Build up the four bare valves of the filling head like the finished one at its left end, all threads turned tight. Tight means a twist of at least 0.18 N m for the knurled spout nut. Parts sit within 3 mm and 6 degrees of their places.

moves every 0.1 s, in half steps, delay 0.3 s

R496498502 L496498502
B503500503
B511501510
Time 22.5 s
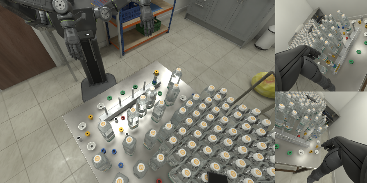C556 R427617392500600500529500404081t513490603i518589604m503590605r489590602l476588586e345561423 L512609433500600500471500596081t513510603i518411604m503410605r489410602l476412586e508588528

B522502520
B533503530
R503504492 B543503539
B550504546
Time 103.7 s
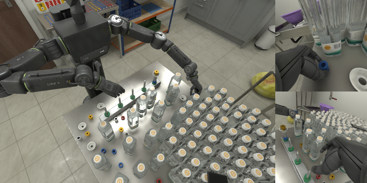C556 R478643350516591538592500462028t513511605i513567605m505537562r492534556l482533550e375599327 L605700382482591463410500543010t513477604i513445605m506463559r491466553l482467548e539642458

L498340502500524500500m500500498r500500498l500500498
L496342500500536500500m500500498r500500498
L490344499500546500500
R498500500 L474352498500552500500
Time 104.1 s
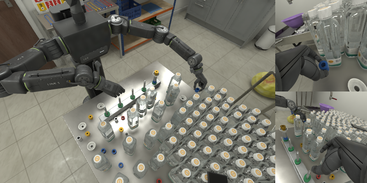C556 R478643350516591538592500462028t513511605i513567605m505537562r492534556l482533550e375599327 L605680382481591464412500547010t513477604i513446605m506463556r492466551l482467546e541634463

L452364500500556500500m500499498r500499498l500499499
L424388502500558500500
L398416505500560500500
Re504502500 L380450506500562500500e503490538
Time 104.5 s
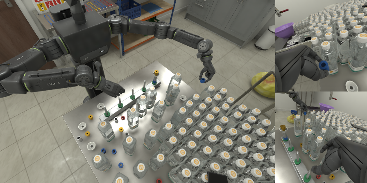C556 R478643350516591538592500462028t513511605i513567605m505537562r492534556l482533550e375599327 L604655382473592470426500567010t513477604i513446605m506463554r492466549l482467544e542625460

L370478505500564502500
L366500505500564502500
L364514505500564502500
L364520503500562502500e500508528
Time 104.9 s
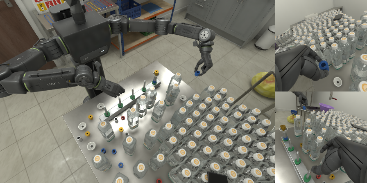C556 R478643350516591538592500462028t513511605i513567605m505537562r492534556l482533550e375599327 L588642383465592481452501588011t513477604i513446605m506462552r492465548l482466543e542620463

L362522504500562502500e500504520
L360524506500562504500e501496514
L358524506500562504500e500500506
L356526506500560504500
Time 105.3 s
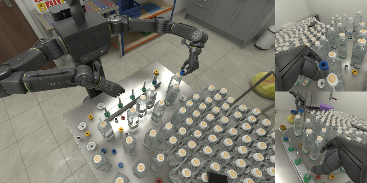C556 R478643350516591538592500462028t513511605i513567605m505537562r492534556l482533550e375599327 L566644383461592494486501599011t513477604i513446605m506462552r492465548l482466543e542622469

L354528504502558502500
L352532504502554502500
L352538504500548502500
L368548505500540502500
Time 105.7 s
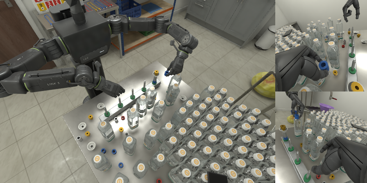C556 R478643350516591538592500462028t513511605i513567605m505537562r492534556l482533550e375599327 L544648385461592507520501598011t513477604i513446605m506462552r492465548l482466543e542621472

L398558505500530502500
L432554504500520502500e499518490
L464538503500512502500
hold
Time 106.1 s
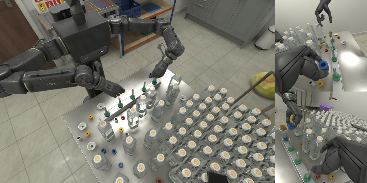C556 R477643350516591538592500462028t513511605i513567605m505537562r492534556l482533550e375599327 L524653385464592517543500590011t513477604i513446605m506462552r492465548l482466543e542624471

hold
hold
hold
hold
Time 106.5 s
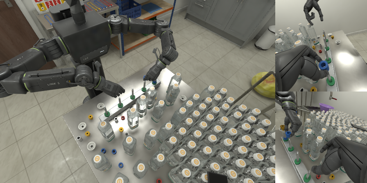C556 R478643350516591538592500462028t513511605i513567605m505537562r492534556l482533550e375599327 L516660386465591520551501586011t513477604i513446605m506462552r492465548l482466543e542627470

hold
hold
L498500502
hold
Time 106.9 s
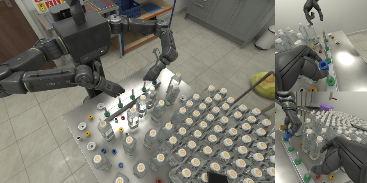C556 R477643350516591538592500462028t513511605i513567605m505537562r492534556l482533550e375599327 L516660386465591520551501586011t513477604i513446605m506462552r492465548l482466543e542627470

hold
L498508502
L498518500
L498528500
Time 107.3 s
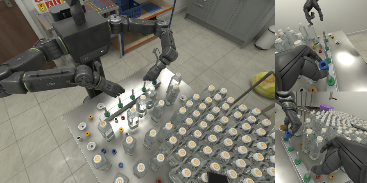C556 R477643350516591538592500462028t513511605i513567605m505537562r492534556l482533550e375599327 L516660386465591520551501586011t513477604i513446605m506462552r492465548l482466543e542627470

L498532500
L498536502
L498542502t503485496r500499499l500499499
L498558502
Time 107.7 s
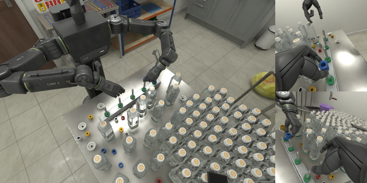C556 R477643350516591538592500462028t513511605i513567605m505537562r492534556l482533550e375599327 L516663386465591521551501586011t513477604i513446605m506462552r492465548l482466543e542628470

L498576502
L498590502
L498592502e495530492
L498574502
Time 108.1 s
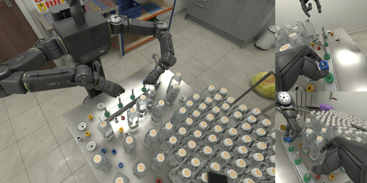C556 R477643350516591538592500462028t513511605i513567605m505537562r492534556l482533550e375599327 L516671386465591520551501586011t514477604i513445605m506462552r492465547l482465543e542630470

L498548502
L498522502
hold
L498502502
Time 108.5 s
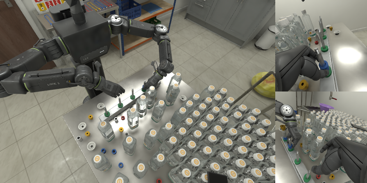C556 R478644350516591538592500462028t513511605i513567605m505537562r492534556l482533550e375599327 L516684386464591521551501586011t515477604i513445605m506462552r492465547l482465543e541635469

hold
hold
R492500471496500500500t500503500i500497500 L498500502t500492498i501508498
R485500435492500503500t500508499i500493500m500500499r500500499l500500499 L498502502t500499500i500501500
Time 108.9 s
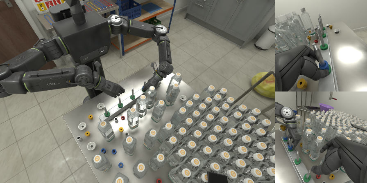C556 R477643350516591538592500462028t513511605i513567605m505537562r492534556l482533550e375599327 L516687386465591520551501586011t515477604i513445605m506462552r492465547l482465543e541636469

R477498392488500505500t500503500i500498500m500500501r500499500l501500500 Lt500501500i500499500
R473498366483498507500t500499500i500502500e480518498 L498496500t500502500i500499500
R470498352479498508500m500500501l500500501e486512499 L498472500500498498500t500502500i500498500
R467500348475498510500i500502500e496508498 L498442500500494496500t500503500i500498500
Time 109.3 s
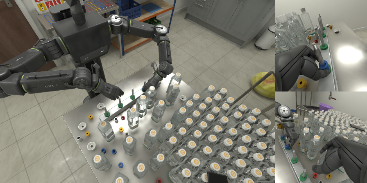C556 R477643346515592537592500462024t513514605i513564605m505537562r492534555l482533550e374600327 L516687386465591520551501586012t514477604i513444606m506462552r492465547l482465543e541636469

R467500346473498510500r500501500e504506498 L498408500497484490500t499506500i500494500m500501504r500500502l500501503
R467498346471498510500 L498386498497474486500t499504500m500502506r500501503
R467498346471498510500 L499378492494464480500t499503500m500501507r500501506l501501505
R467498346471498510500 L501378484494458478500m499500505r500501505l500501503
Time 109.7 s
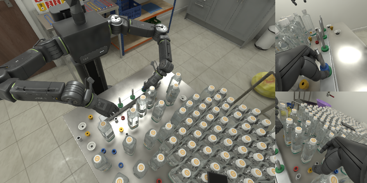C556 R472644320510596526593500463026t513513605i513566605m505537563r492533556l482533550e371602327 L516682386465592520550500587016t514480605i513442606m506462552r492465547l482465543e541635470

R469500348473500510500 L503384470492456477500m499500504r500500503
R470500352477500510500 L506390455492456477500t499500500r500500502l500500501
R473500370481500508500 L509402437492460479500r500500502l501500502
R477500396486500505500e550506496 L512416425494464480500m500500501
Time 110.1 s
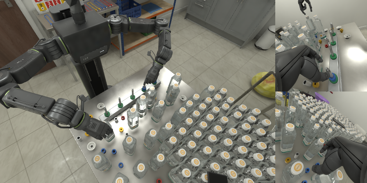C556 R466644295504599511594500465026t513513605i513566605m505537563r492534556l482533550e373604326 L516663384473596511532498595021t513484605i513437606m505463560r492466553l482467547e542626474

R485500435490500503500 L512436423495472484500
R493498468 L510452433497482490500l500500501e497470436
L508472455e496480454
hold
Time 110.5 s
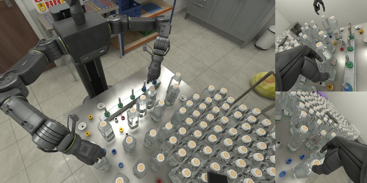C556 R462644274500600502594500465026t513513605i513566605m505537563r492534556l482533550e380606325 L519647373483599503510499600021t513484605i513437606m505464562r492466555l482467549e542619469

hold
hold
hold
hold
